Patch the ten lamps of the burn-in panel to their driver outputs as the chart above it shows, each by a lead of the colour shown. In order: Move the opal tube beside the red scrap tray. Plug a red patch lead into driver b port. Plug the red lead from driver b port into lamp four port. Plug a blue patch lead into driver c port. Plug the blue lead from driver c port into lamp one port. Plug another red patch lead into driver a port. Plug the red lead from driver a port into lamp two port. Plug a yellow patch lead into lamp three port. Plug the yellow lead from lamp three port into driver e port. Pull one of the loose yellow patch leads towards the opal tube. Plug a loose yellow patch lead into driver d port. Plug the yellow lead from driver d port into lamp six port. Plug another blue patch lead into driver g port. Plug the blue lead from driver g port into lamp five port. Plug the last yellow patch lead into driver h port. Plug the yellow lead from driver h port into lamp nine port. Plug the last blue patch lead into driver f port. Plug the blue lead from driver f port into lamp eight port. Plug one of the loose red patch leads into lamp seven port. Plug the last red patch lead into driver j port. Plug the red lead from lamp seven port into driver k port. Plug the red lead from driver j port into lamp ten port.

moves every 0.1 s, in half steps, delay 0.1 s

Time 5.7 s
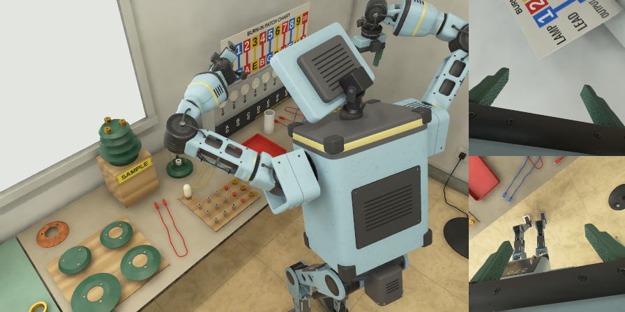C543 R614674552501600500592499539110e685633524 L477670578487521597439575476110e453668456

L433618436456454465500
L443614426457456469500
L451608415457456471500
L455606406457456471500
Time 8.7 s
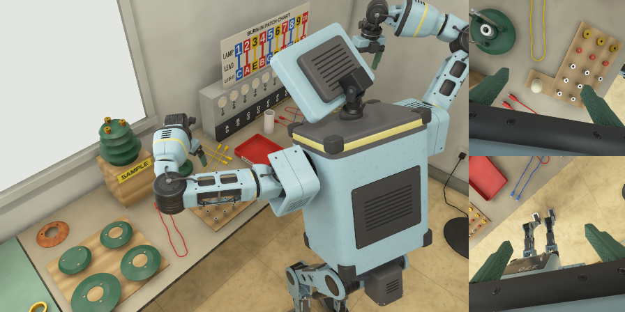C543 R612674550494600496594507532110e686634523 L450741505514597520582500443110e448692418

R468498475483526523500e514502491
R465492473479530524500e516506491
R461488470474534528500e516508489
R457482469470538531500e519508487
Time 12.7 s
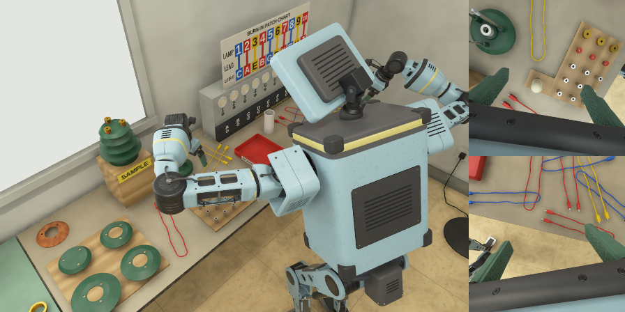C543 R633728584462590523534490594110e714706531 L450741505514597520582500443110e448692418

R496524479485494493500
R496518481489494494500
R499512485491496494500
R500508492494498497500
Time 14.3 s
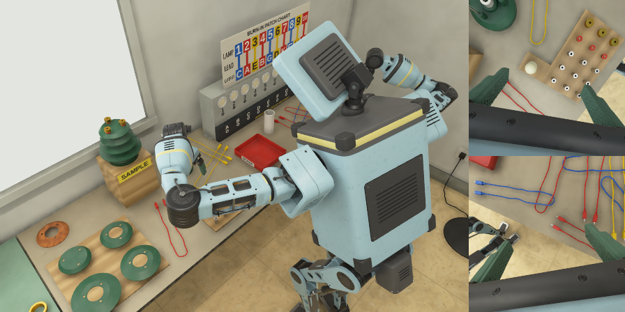C543 R617734592466594504513500599110e703710557 L449741491510597522590500457110e458692406

B514477558
B511481547
B507487532
B503494515
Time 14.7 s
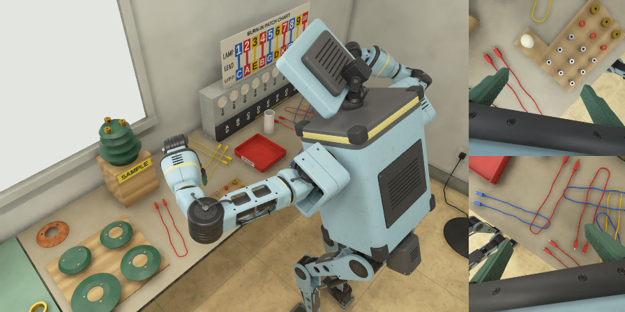C543 R599734604466594498497500600110e688711584 L450741476507597523596500472110e474692393

hold
hold
hold
hold
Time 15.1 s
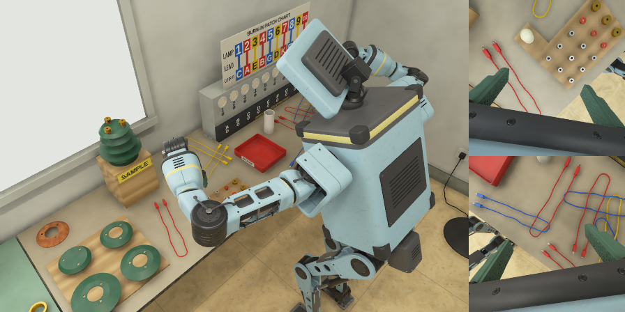C543 R598734604466594498495500600110e686710588 L450741474506597524596500473110e477692391

hold
hold
hold
R477508502500498498460
R451518503
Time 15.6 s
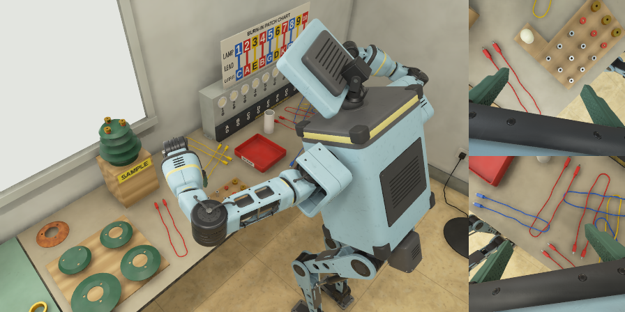C543 R598734604466594498495500600110e686710588 L450741474506597524596500473110e477692391

R422530505499494496500
R403536508499492494500
R393538506502492492500
R393536506503490493500
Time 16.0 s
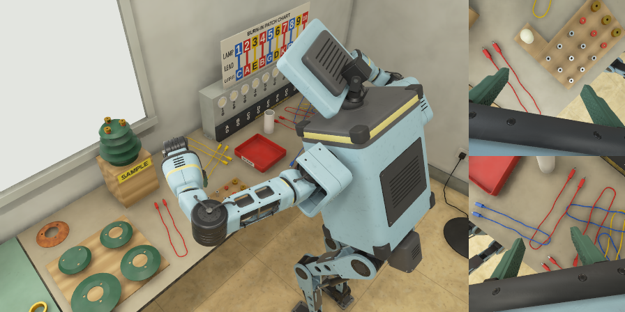C543 R582739605469595496491501600070e667721594 L450741474506597523596500473110e477692391

R393536506502490492500
R395538508502490492500
R395540508503490494500
R395538508503490494500
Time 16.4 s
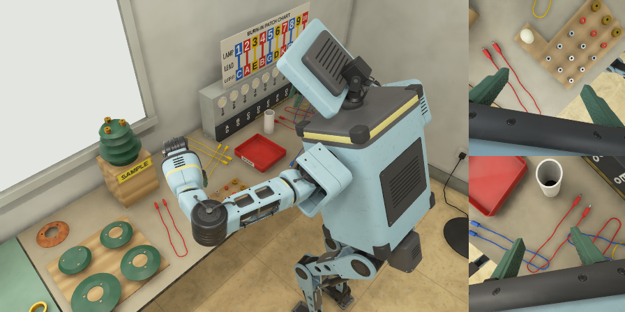C543 R558748606475597495484501599070e641726597 L450741474506597523596500473110e477692391

R407532506503492494500
R424528506503494496500
R444520505
R462514505
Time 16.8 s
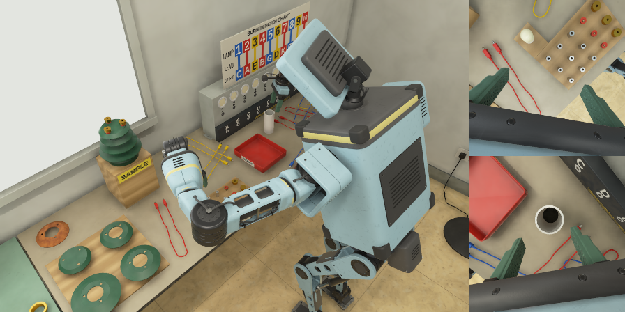C543 R540754607479598495478500598070e620725594 L450741474506597523596500473110e477692391

R481508502500500500500
hold
hold
hold
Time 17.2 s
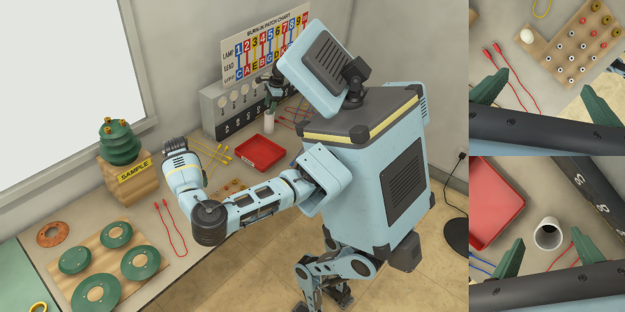C543 R533757608480598495477500597070e615725592 L450741474506597523596500473110e477692391

R500516502
R498534500
R498546498
R500550500
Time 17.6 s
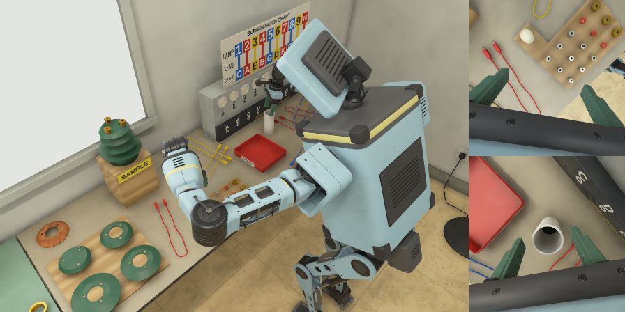C543 R533762608480598495477500597070e616726592 L450741474506597523596500473110e477692391

R500548500502500500500
R500540500
R500528500
R500518500
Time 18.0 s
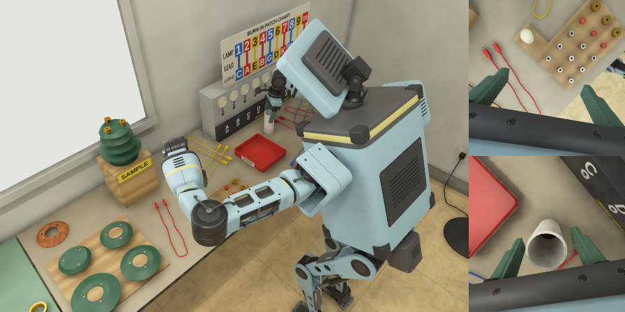C543 R533771608480598496477500597070e617731590 L450741474506597523596500473110e477692391

R500508500
hold
hold
R498500500500500502497
R496502499
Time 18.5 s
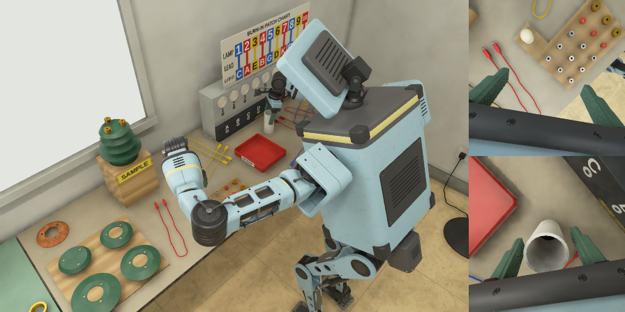C543 R533773608480598496477500597070e617732590 L450741474506597524596500473110e477692391

R498502500498502500497
hold
R500498500500500500497
hold
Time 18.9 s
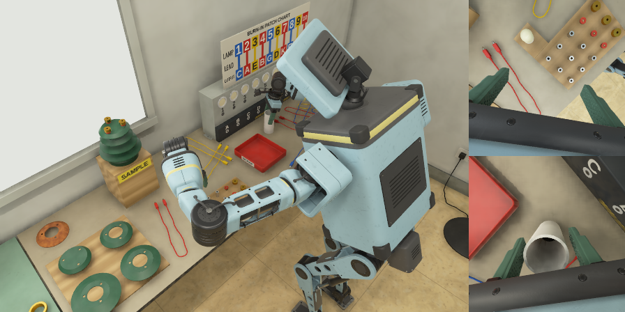C543 R532773607479598495478500597064e617732590 L450741474506597523596500473110e477692391

R500500500500500500497
hold
R500500500500500500497
hold
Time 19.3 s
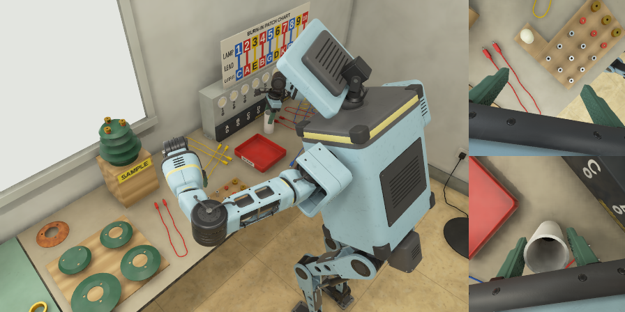C543 R532773607479598495478500597058e617732590 L450741474506597523596500473110e477692391

R500500500500500500497
hold
R500500500500500500497
hold
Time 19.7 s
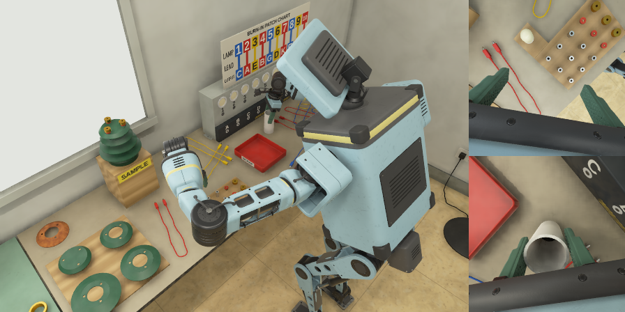C543 R532773607479598495478500597052e617732590 L450741474506597523596500473110e477692391

R500500500500500500497
R500500498
R500500498500498498500
hold
R500500500500500500500
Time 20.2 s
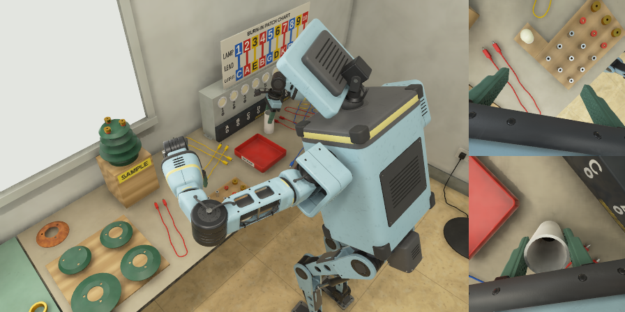C543 R532773607480598495477500597050e616732590 L450741474506597523596500473110e477692391

hold
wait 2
R500478498
R502454492
R500434469
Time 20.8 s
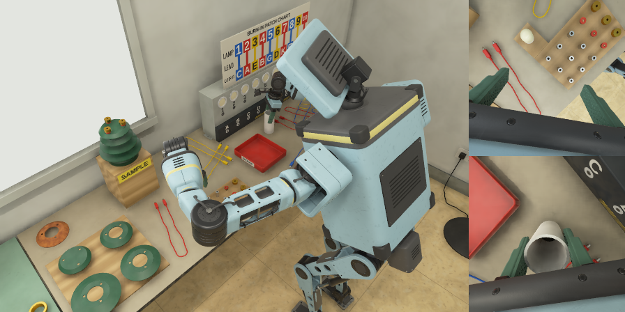C543 R532773607480598495477500597050e616732590 L450741474506597523596500473110e477692391

R499432441e498482508
R498450418
R496476404
R496494395
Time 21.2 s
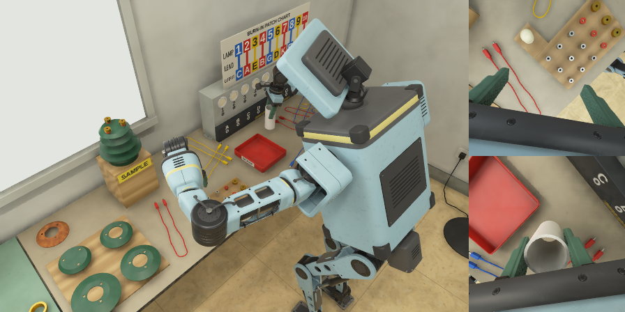C543 R532759598479598496477500597050e616729591 L450741474506597524596500473110e477692391

R496498393e487510491
R498502394e485500495
R498500394e478492496
R496500393e471490492
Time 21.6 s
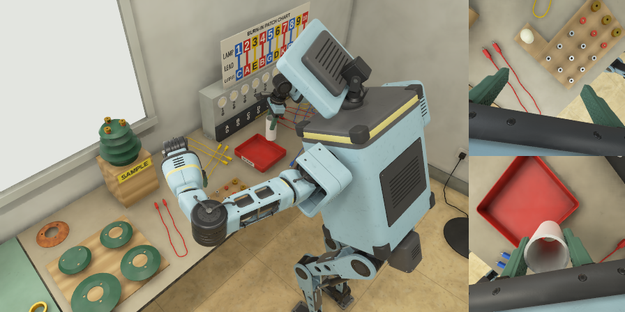C543 R532757572479598496477499597050e614731589 L450741474507597523596500473110e477692391

R496500393e464496485
R496500393e460490486
R498502396e455492481
R498504396e450490476
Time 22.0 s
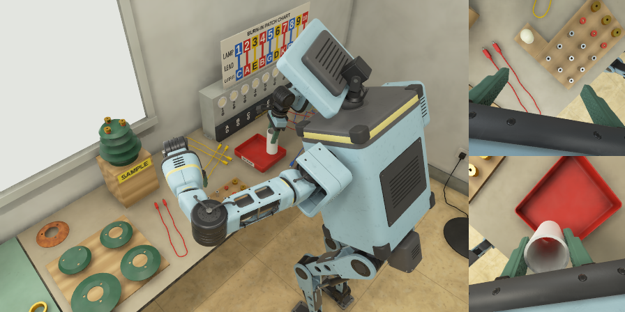C543 R532757549479598495477500597050e606729587 L450741474506597523596500473110e477692391

R497512398500500498500e448488474
R497534408e457508467
R498556424e472530464
R499562453
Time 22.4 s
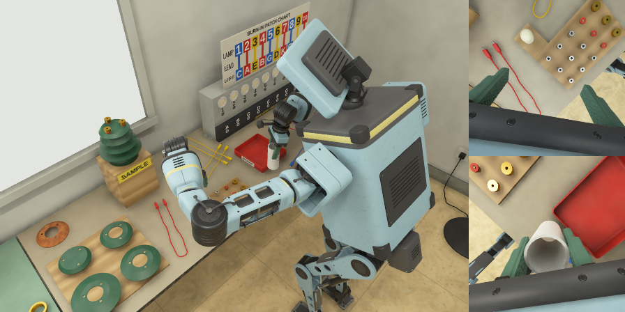C543 R531761527480598496477499597050e596729580 L450741474506597523596500473110e477692391

R499554482
R501536496
R500518500
R500506500
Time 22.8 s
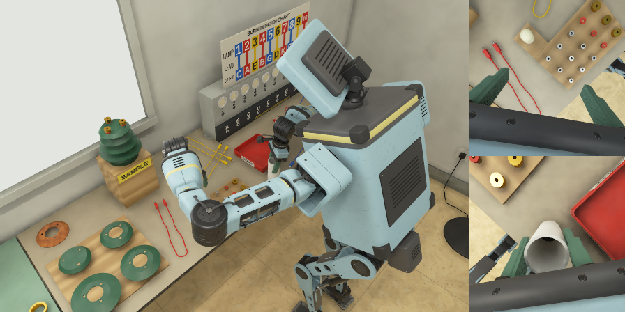C543 R532772520480598496477500597050e595735576 L450741474506597523596500473110e477692391

R500506500
hold
hold
R498508500500500500520
R498510500
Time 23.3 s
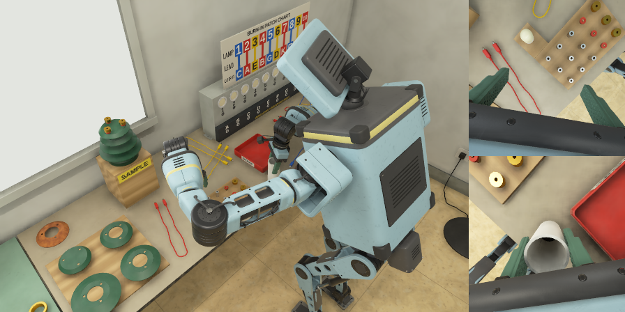C543 R532773520480598496477500597050e595735576 L450741474506597523596500473110e477692391

hold
R500496502
R500474500
R500450500
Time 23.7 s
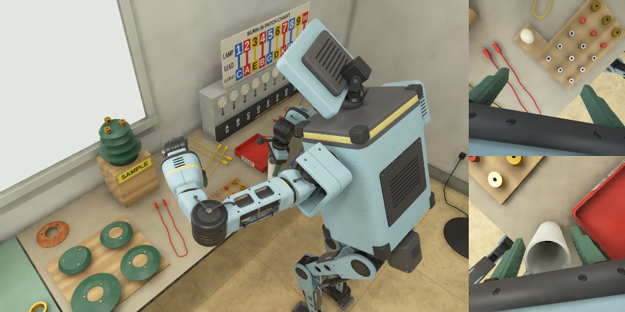C543 R531774520480598496477500597070e596735576 L450741474506597523596500473110e477692391

R500434500
R500432500
R500456500
R500486498498500500500
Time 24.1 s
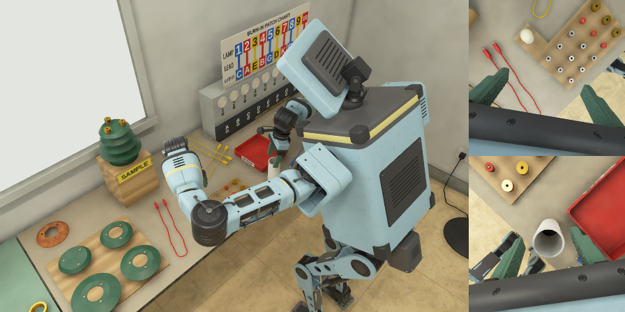C543 R531759520479598496477500597070e592730577 L450741474506597524596500473110e477692391

hold
hold
R507496526500502502460
R514492556500508502460
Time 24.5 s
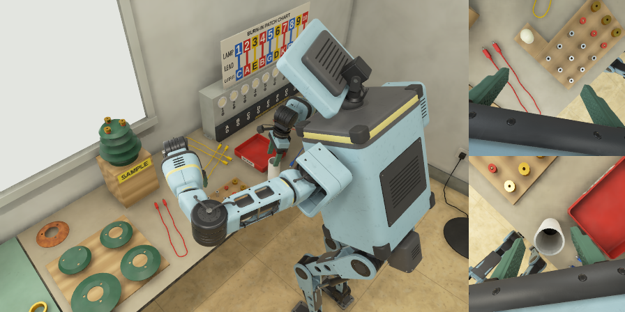C543 R531759520480598495477500597070e592729577 L450741474506597523596500473110e477692391

R522488588499514504460
R528486609498518508472e583486557
R532484618500522508500
R530482620500524508500
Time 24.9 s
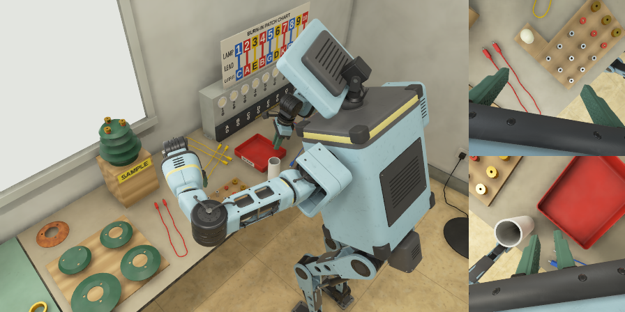C543 R536756541475597497489500599022e605728587 L450741474507597524596500473110e477692391

R530484620500526508500
R530484620500528510500
R530482618502530511500
R530482618502530511500
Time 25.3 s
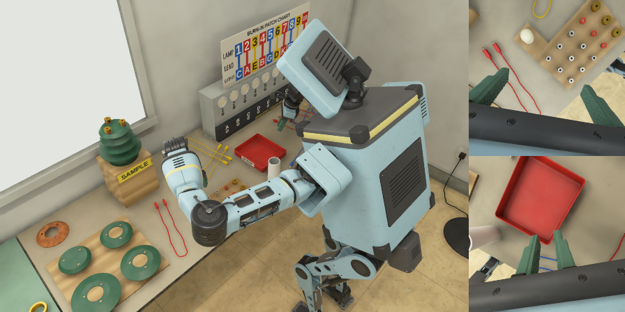C543 R543752568468595503509500600022e625725595 L450741474507597524596500473110e477692391

R530484620502528511500
R530484620502530511500
R530486620504530509500
R528494619504528509500e548484503
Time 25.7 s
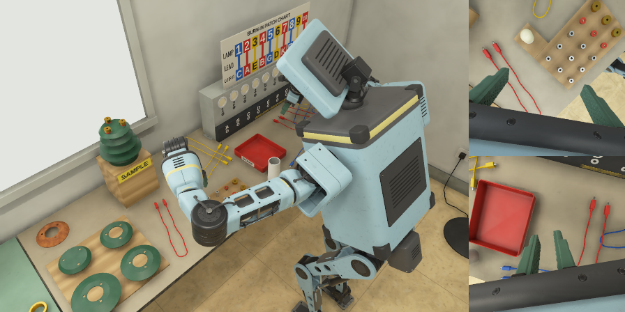C543 R549749594462592512531501595022e641722598 L450741474506597524596500473110e477692391

R519522614504528509500e537496499
R506552603506526509500
R491584578507524507500
R479600555505522507500
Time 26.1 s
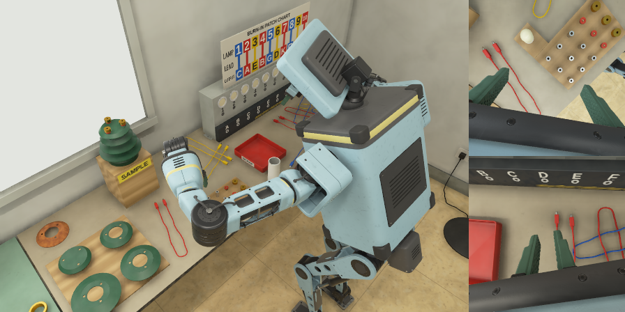C543 R552756618460589523550500587022e648722598 L450741474506597524596500473110e477692391

R475600534503518505500
R479586524504514503500
R483564515504508503500
R488542508
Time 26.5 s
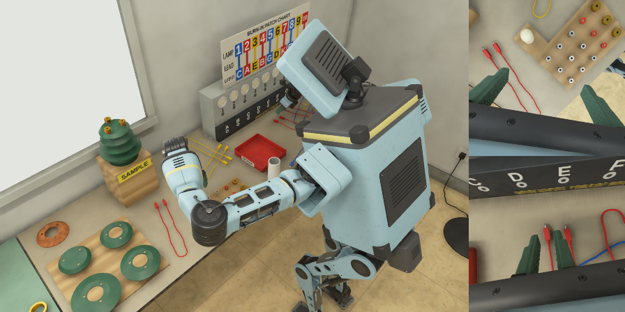C543 R547776626461587530560500580022e645731595 L450741474506597523596500473110e477692391

R494522501
hold
hold
hold
R500502500
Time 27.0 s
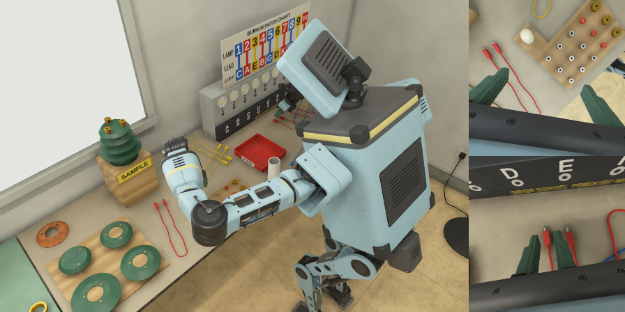C543 R546780626460587531561500580022e643733593 L450741474506597524596500473110e477692391

R500504500500502500500
R496518497
R495532495500504500500
R496538497e493510495
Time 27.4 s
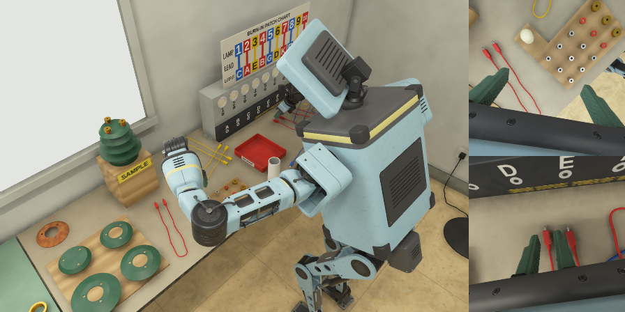C543 R546782626461587531562500579022e643734593 L450741474506597524596500473110e477692391

R496534497500502500500
R498526500500502500500
R500518500
R500508500
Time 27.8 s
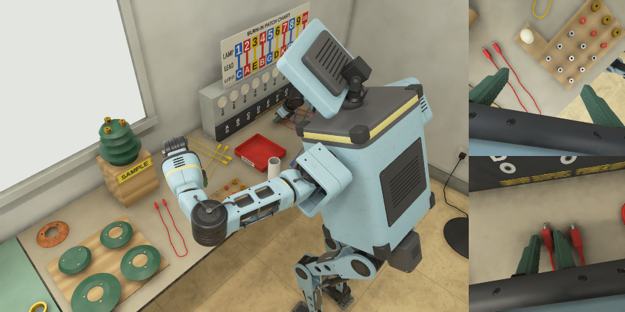C543 R545789626461587532563500578022e641737592 L450741474506597523596500473110e477692391

R500504500
hold
hold
R500500500500500500478
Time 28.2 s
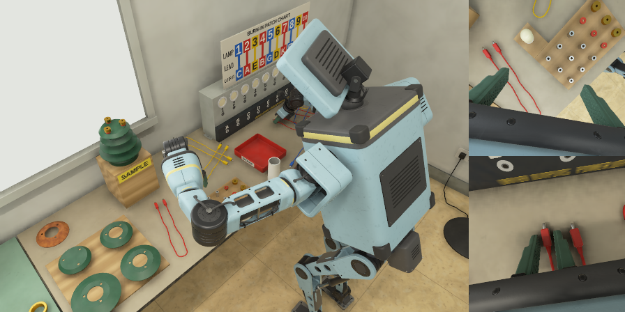C543 R545790626461587532563500578022e641737591 L450741474506597523596500473110e477692391

hold
hold
hold
hold
hold
